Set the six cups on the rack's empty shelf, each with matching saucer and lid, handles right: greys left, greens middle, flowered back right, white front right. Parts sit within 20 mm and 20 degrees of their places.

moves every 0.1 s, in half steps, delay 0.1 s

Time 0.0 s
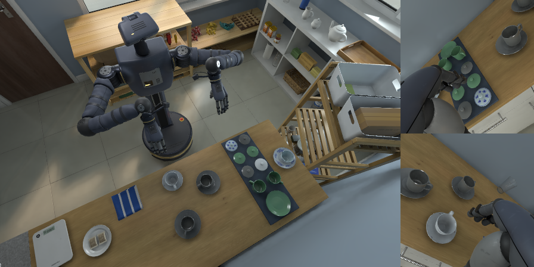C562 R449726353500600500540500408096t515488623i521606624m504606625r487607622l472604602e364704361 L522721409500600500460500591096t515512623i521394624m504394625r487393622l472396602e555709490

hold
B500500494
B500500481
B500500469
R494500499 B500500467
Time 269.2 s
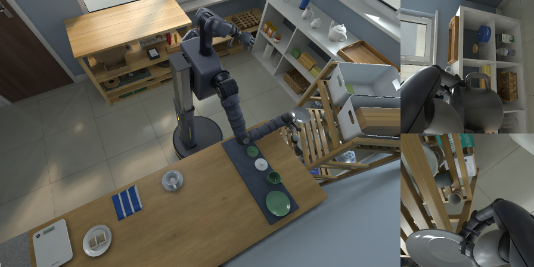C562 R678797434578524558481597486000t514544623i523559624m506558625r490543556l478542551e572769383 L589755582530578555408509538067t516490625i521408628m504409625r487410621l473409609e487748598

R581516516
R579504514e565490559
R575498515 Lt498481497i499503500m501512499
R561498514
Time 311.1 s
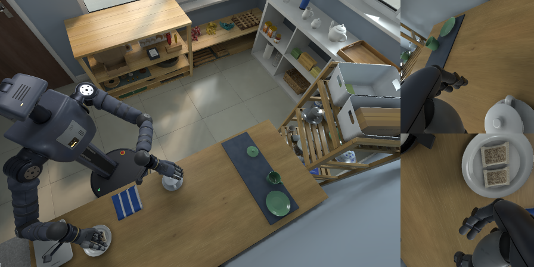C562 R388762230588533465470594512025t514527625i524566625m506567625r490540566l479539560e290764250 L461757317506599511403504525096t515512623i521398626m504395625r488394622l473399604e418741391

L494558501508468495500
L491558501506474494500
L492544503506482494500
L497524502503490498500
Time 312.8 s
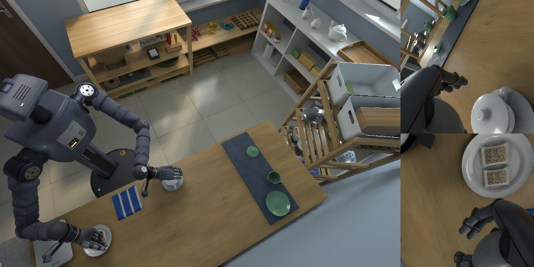C562 R388762230588533465470594512025t514527625i524566625m506567625r490540566l479539560e290764250 L459771318508598520400508498096t515512623i521398625m504395625r488394622l472397603e414745384

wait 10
Le492510495
Le477526486
Le466538479
Le462538477
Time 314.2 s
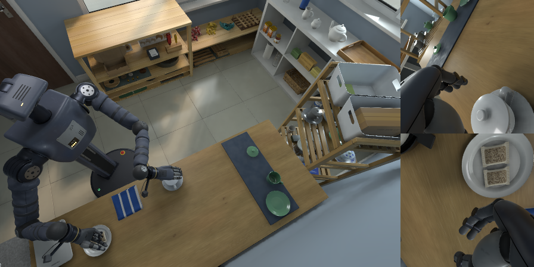C562 R388762230588533465470594512025t514527625i524566625m506567625r490540566l479539560e290764250 L459771318507598520400508498096t515512623i521397625m504395625r488394622l472397603e412748383

L500500500e460536473
Le459532471
Le461526475
hold
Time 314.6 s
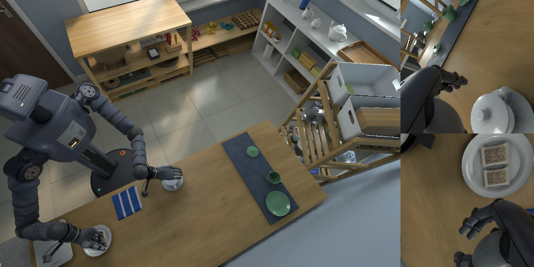C562 R388762230588533465470594512025t514527625i524566625m506567625r490540566l479539560e290764250 L459771318507598520400508498096t515512623i521397625m504395625r488394622l472397603e403756377

hold
hold
hold
hold
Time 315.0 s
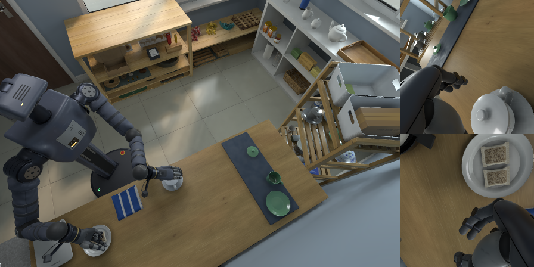C562 R388762230588533465470594512025t514527625i524566625m506567625r490540566l479539560e290764250 L459771318508598520400508498096t515512623i521397625m504395625r488394622l472397603e400757375

hold
L499512498507500500500
L500524496514500500500e504488491
L499536491523498500500e508478486
L499546491528498499500e509474480
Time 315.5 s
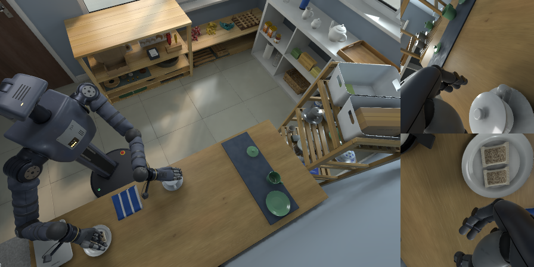C562 R388762230588533465470594512025t514527625i524566625m506567625r490540566l479539560e290764250 L459774317507596525400508498096t515512623i521397625m504395625r488394622l472397603e401756374

L501548494528498499500e506474480
L502544499522498501500e504478483
L500532504512498500500e504490495
L499522506e503500505
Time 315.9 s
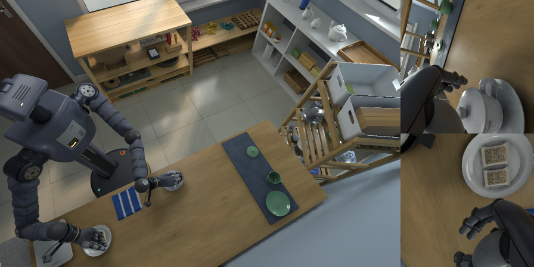C562 R388762230588533465470594512025t514527625i524566625m506567625r490540566l479539560e290764250 L459784317507589544400509498096t515512623i521397625m504395625r488394622l472397603e402751370

L500512504
hold
hold
hold
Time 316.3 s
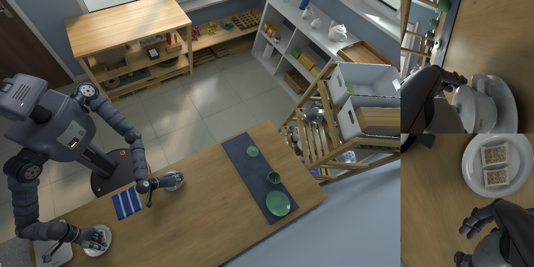C562 R388762230588533465470594512025t514527625i524566625m506567625r490540566l479539560e290764250 L459787318507589546400509498096t515512623i521397625m504395625r488394622l472397603e403751371

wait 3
Lt500490501i500504500m500505500r500505500l500504502
hold
Lt500491501m500505500r500505500l500505502
Lt500493500i500494498m500505500r500505500l500505502
Lt500498500m500505500r500505500l500505502
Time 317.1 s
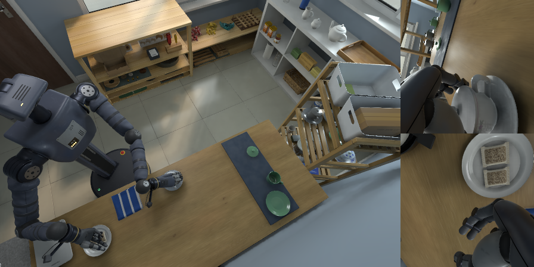C562 R388762230588533465470594512025t514527625i524566625m506567625r490540566l479539560e290764250 L459787318507589546400509498086t515502624i521404627m504400625r488399622l473404606e403751371

Lm500505500r500505500l499506502
Lm500505500r500505500l499505501
Lm500505500r500505500l499503500
Lm500505500r500505500l499499499
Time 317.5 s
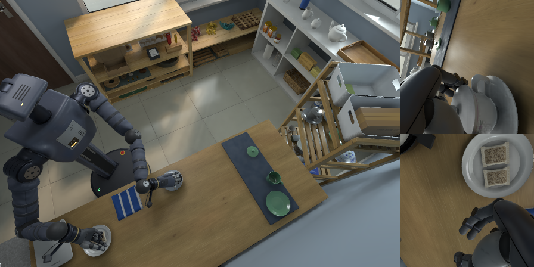C562 R388762230588533465470594512025t514527625i524566625m506567625r490540566l479539560e290764250 L459787318507589546400509498082t515500624i521400626m504406625r488405621l473415610e403751371

Lm500505500r500505500l499497498
Lm500505500r500505500l499496498
Lt500496501i500497499m501500500r500498500l499492498
Lt500488501i500501500m500501500l499489497
